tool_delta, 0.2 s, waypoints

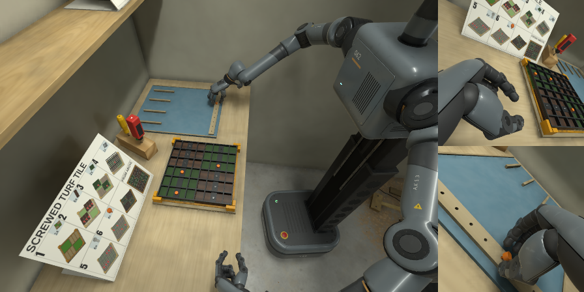R -13 828 1015, -7 100 -1, -99 -7 -14, 24, tips 17 27 124, 25 67 125, 6 67 125, -13 40 67. L 36 718 161, 12 41 91, 98 -18 -5, 11, tips 17 -27 123, 25 -65 125, 6 -44 75, -13 -40 67. Base. Camera 1726, 0 77 63, 100 0 0

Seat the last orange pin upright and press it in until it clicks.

R500499505500500500499t500500500i500500500m500500500r500500499 L501500500500501501500t499501500i500500500m500500499r500500500 B500500499
